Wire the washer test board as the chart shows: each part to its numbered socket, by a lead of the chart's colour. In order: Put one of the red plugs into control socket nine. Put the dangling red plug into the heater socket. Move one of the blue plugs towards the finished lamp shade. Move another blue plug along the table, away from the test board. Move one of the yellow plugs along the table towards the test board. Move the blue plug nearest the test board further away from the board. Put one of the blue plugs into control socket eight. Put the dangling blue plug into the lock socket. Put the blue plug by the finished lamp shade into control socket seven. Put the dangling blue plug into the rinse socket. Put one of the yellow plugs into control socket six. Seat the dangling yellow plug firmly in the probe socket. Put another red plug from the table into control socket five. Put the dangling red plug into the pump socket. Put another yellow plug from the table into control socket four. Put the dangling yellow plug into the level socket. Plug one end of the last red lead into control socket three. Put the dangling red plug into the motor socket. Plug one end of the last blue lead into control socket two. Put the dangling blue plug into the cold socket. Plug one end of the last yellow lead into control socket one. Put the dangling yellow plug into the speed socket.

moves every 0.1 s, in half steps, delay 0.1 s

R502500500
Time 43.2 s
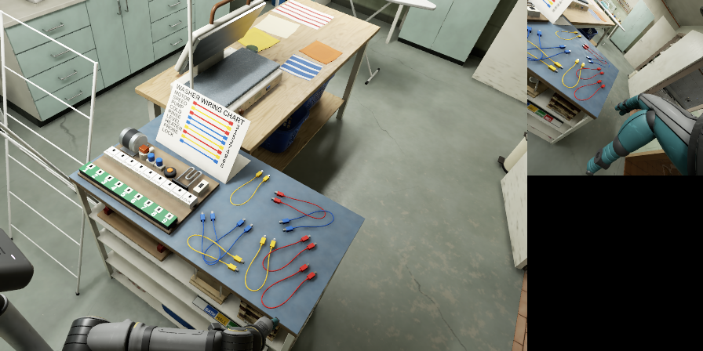C547 R527744334500600500568500573081t513490603i518589604m503590605e435712317

R502494500
R502480500e500482500
R502460500e500464500
R502444500e500448500
R502436500e502444500
R502440500e502444500
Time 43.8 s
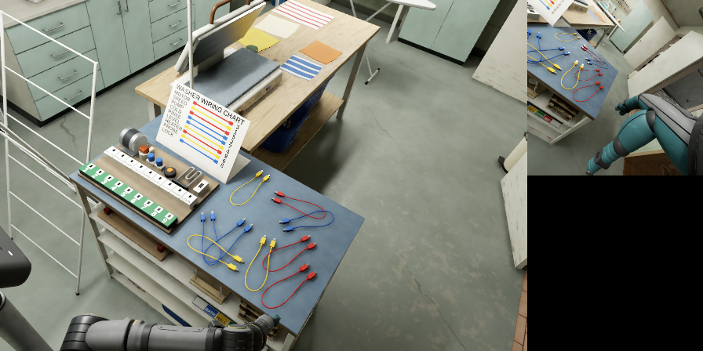C547 R527739334500600500568500573081t513490603i518589604m503590605e435708317

R502448502e500444500
R502466502e498454500
hold
hold
hold
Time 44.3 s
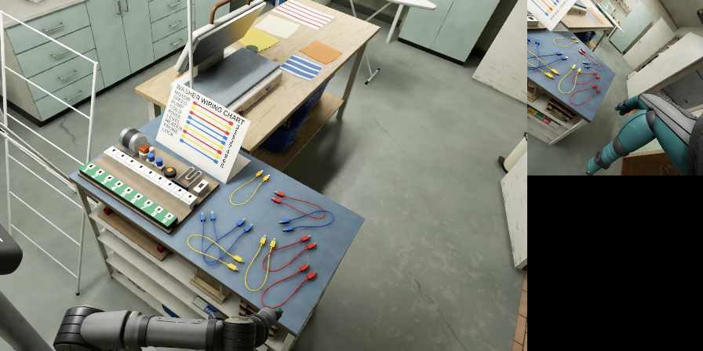C547 R527730334500600500568500573081t513490603i518589604m503590605e435698317

hold
B502500502
B512501511
B527503526
B543505540
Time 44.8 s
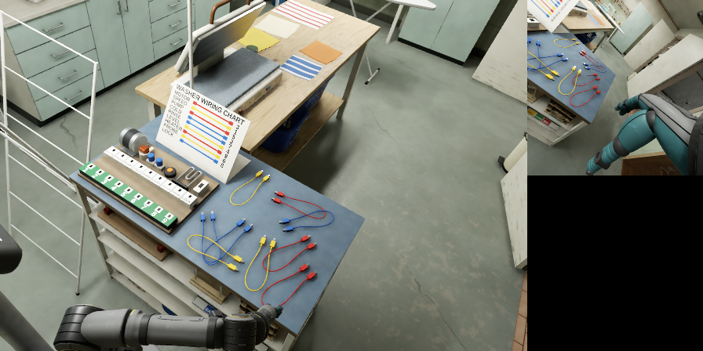C547 R528729337500600500567499574081t513490603i518589604m503590605e436697318

B552507549
R502500502 B553507550
B546506544
B533504531
B516502515
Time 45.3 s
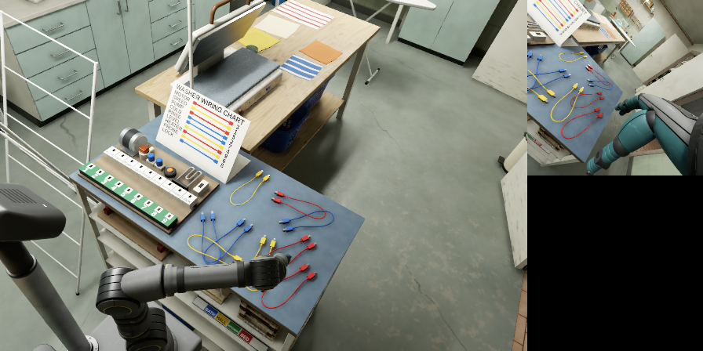C547 R536730374500600500554500584081t513490603i518589604m503590605e447697338

hold
hold
hold
hold
R520524522498484500500t500502501i500498501m500497500
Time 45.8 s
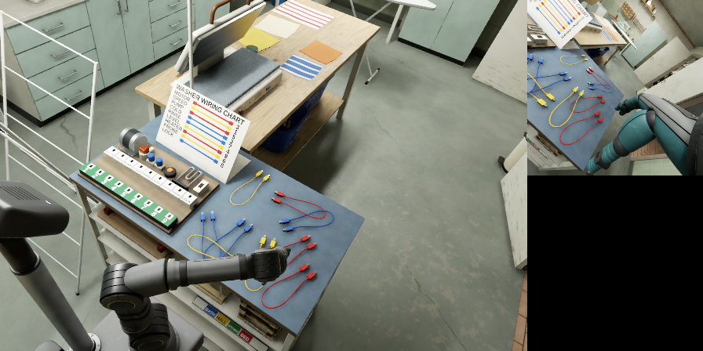C547 R536730376500600500553500585081t513490603i518589604m503590605e449697342

R539550542494466499500t500508501i500492501m500492500
R562582567492448498500t500511501i500489501m500488500
R576602582493436496500t500513500i500488500m500488500
R580616591495430493500t500511500i500489500m500488500
R580624593498426489500t500512500i500489500m500488500
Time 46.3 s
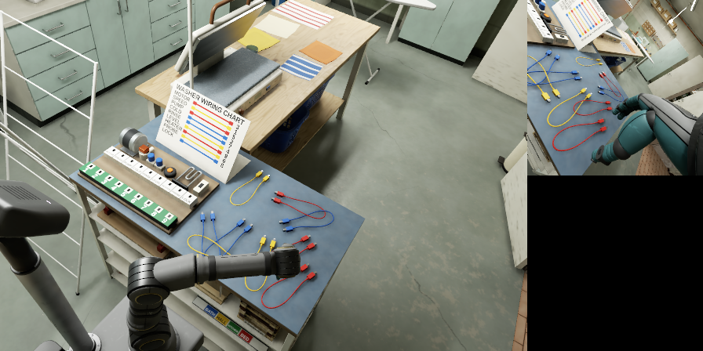C547 R545742386501600496527503596060t513503605i518575605m503576605e461697346

R580628593501426486500t500513500i500489500m500488500
R578630593503426482500t500504500i500499500m500499500
R574634590508428479500t501515498i500492499m500496499
R571634587512428478500t500502500i500495500m500495500
R565634582515432474500t500502500m500495500
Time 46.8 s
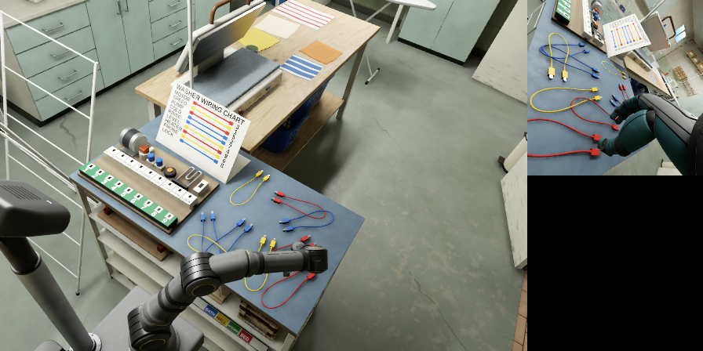C547 R561768405513599501477502597032t513519604i518563605m503565605e488707357

R561626575517436475500t500505499i500495499
R548608565517448477500t501519495i500488497m500495498
R537584550514460480500t500499500i500501500m500499500
R524558533511474484500
R517536520506484489500m500502501
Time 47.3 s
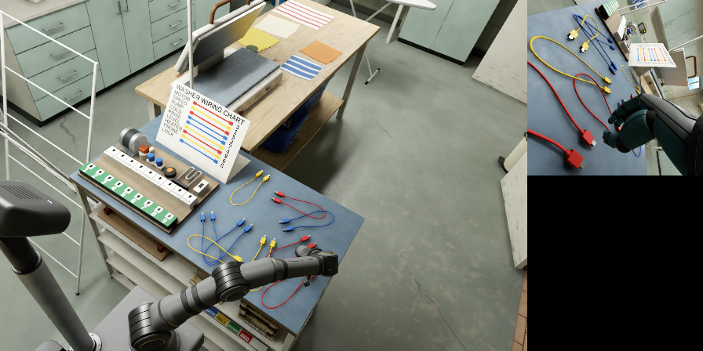C547 R572791419524596518441500581019t513526603i518556604m503559605e507727363

R508518510
R505508505503496496500
hold
hold
R500500500500500500500
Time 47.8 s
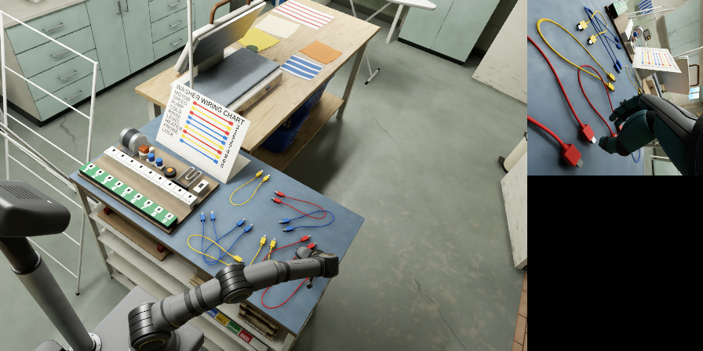C547 R574794421527594522437500578029t513519604i518560605m503561605e510732364

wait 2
R499520504
R498538508
R496556511
R498560510
R496556507
